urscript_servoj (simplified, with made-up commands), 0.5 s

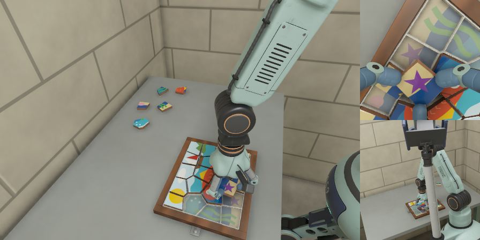R joints -15 23 128 -4 23 14, 340 98 44, -3 0 -100, 100 8 -2, 45, tips 0 -32 134, 25 14 133, -27 15 134. Torso joints 276. Base. Camera 315 467 580, 29 -71 -64, -94 -33 -5
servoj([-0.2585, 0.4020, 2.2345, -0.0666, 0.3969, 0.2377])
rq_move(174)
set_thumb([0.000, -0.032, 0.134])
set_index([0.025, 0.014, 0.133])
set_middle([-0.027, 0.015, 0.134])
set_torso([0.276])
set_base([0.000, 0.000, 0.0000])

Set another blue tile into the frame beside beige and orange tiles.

servoj([-0.3049, 0.3932, 2.2730, -0.0869, 0.3781, 0.0896])
rq_move(200)
set_thumb([0.000, -0.027, 0.132])
set_index([0.019, 0.014, 0.131])
set_middle([-0.018, 0.008, 0.130])
